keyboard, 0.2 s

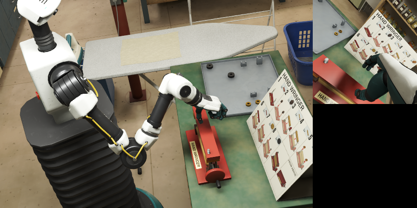R 59 1093 1110, 0 100 -2, 97 0 24, 61, tips 15 9 124, 24 85 125, 6 85 126, -10 40 66, -21 39 59. Base. Camera 1291, -9 66 74, 99 14 0

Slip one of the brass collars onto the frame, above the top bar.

> a2 r1 s3 B 15 8 0.0
